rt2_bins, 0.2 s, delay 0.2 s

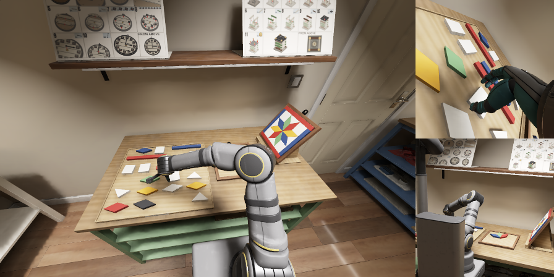R 464 297 60, 0 0 -100, 96 28 0, 48, tips 13 9 105, 20 69 105, 5 69 105. Base. Camera 24 149 645, 76 -10 -64, -12 -99 0

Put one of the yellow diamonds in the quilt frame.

0 120 143 125 129 128 132 103 128 128 128 128 128 128 128 128 128 128 128 128
